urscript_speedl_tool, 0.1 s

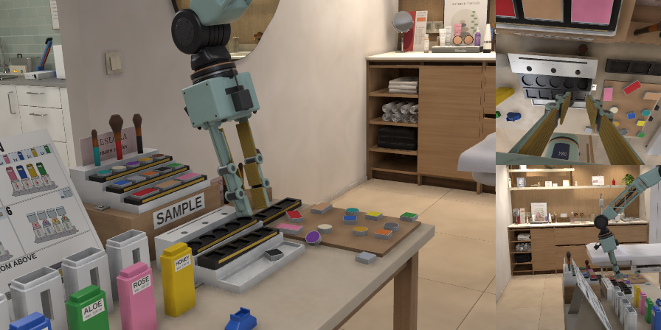R -11 352 1114, 23 96 -18, 64 -1 77, 42. Camera 455, -1 25 97, 100 5 0

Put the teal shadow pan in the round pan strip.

speedl(in_tool([-0.052, 0.249, 0.045, -0.01, 0.28, 0.35]), a=5)
rq_move(194)
